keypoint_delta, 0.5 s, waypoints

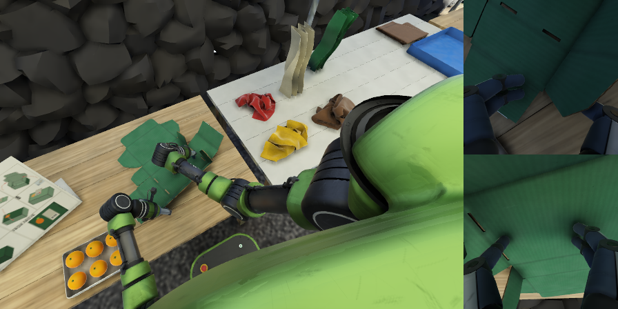R -237 850 435, -15 98 13, -75 -3 -66, 101, tips 0 -60 145, 12 59 146, -12 58 147. L -330 851 223, -9 93 34, 96 17 -23, 46, tips 0 33 130, 12 -30 130, -12 -31 130. Base. Head -29 60. Camera 1669, 0 87 50, 100 0 0

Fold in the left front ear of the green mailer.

R506516504480504480504494499t500504502i500499501m500500500 L462480543542475533549495533t500498499i500500500m500500500 B500500500
